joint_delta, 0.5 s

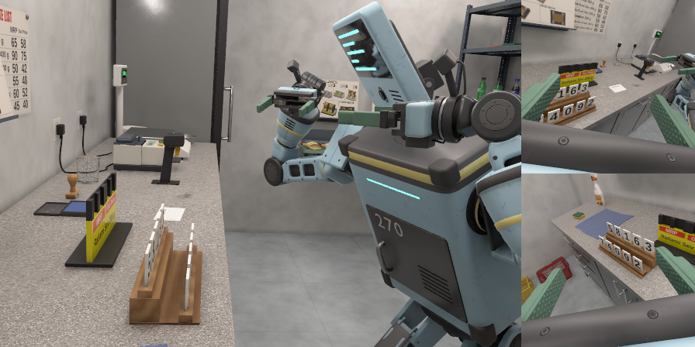R joints 54 66 56 141 -64 89 25, 287 -319 344, 76 58 -29, 60 -80 -1, 110. L joints 88 49 -6 134 -80 62 18, 381 149 382, 41 -91 -7, -91 -41 5, 110. Torso joints 395. Base. Camera 874 775 439, -43 -88 -21, -90 43 7

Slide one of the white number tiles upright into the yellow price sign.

R500501498501499498500500 L498500501499501500498500 B491433552
